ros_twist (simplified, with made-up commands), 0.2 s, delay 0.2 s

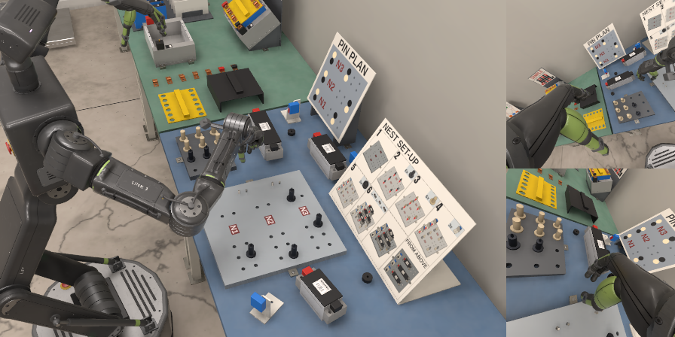R 538 -205 92, 1 0 -100, 74 67 0, 28, tips 15 25 124, 24 68 126, 6 68 125, -10 40 66, -21 38 59. L 360 35 434, 0 0 -100, -100 0 0, 96, tips 15 12 123, 21 -106 124, 4 -106 125, -13 -107 122, -28 -104 102. Base. Camera -74 -1247 1174, 38 62 -69, 85 -53 0

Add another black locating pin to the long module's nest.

right_twist: {linear: {x: -0.083, y: 0.210, z: -0.030}, angular: {x: 0.00, y: 0.00, z: 0.00}}
right_gripper: {position: 0.028}
right_thumb: {thumb_x: 0.000, thumb_y: 0.000, thumb_z: 0.000}
right_index: {index_x: 0.000, index_y: 0.000, index_z: 0.000}
right_middle: {middle_x: 0.000, middle_y: 0.000, middle_z: 0.000}
right_ring: {ring_x: 0.000, ring_y: 0.000, ring_z: 0.000}
right_little: {little_x: 0.000, little_y: 0.000, little_z: 0.000}
left_twist: {linear: {x: 0.000, y: 0.002, z: 0.000}, angular: {x: 0.00, y: 0.00, z: 0.00}}
left_gripper: {position: 0.096}
left_thumb: {thumb_x: 0.000, thumb_y: 0.000, thumb_z: 0.000}
left_index: {index_x: 0.000, index_y: 0.000, index_z: 0.000}
left_middle: {middle_x: 0.000, middle_y: 0.000, middle_z: 0.000}
left_ring: {ring_x: 0.000, ring_y: 0.000, ring_z: 0.000}
left_little: {little_x: 0.000, little_y: 0.000, little_z: 0.000}
cmd_vel: {linear: {x: 0.000, y: 0.000}, angular: {z: 0.00}}
